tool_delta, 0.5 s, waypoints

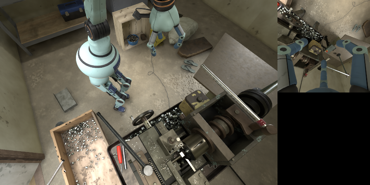R 98 368 405, 17 98 4, 72 -15 68, 81, tips 0 -54 147, 39 23 147, -39 23 147. Camera 1658, 0 88 47, 100 0 0

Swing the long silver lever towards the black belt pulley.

R426510552490489541462t500520498i479488495m521488495
